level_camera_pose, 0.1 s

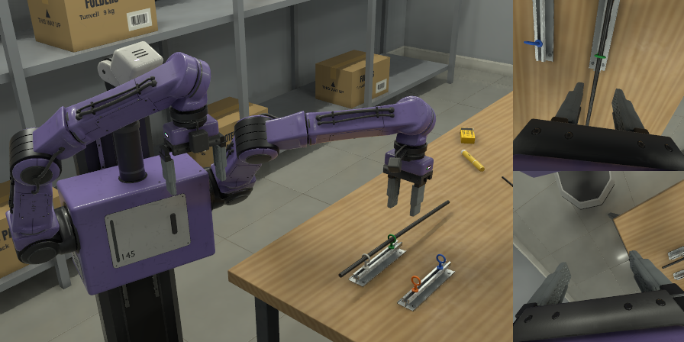R -142 541 1048, 1 100 0, 88 -1 47, 94. L 301 692 1177, -4 100 -4, -72 0 69, 47. Base. Camera 1649, -2 45 89, 100 4 0
R465635512501600500588499547094 L575673544496600496428500569047 B500500500

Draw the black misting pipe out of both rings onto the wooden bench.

L576681544496600496428500569047
